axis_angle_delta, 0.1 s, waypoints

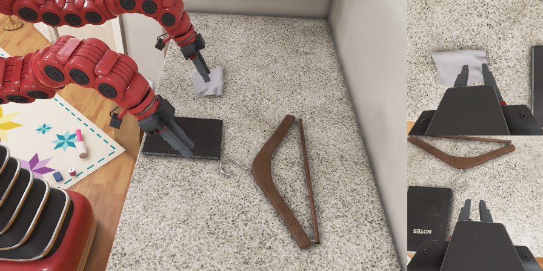R 762 -224 126, 59 -1 -81, -3 -100 0, 18. L 777 154 64, 43 7 -90, 8 -100 -4, 27. Camera 840 -814 757, -5 71 -70, 100 8 1

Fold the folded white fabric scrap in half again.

right position: -1.1 -7.0 0.0; rotation: 0.00 0.01 -1.00 3.7
left position: 0.5 -3.0 -3.8; rotation: 0.83 -0.55 -0.08 1.3
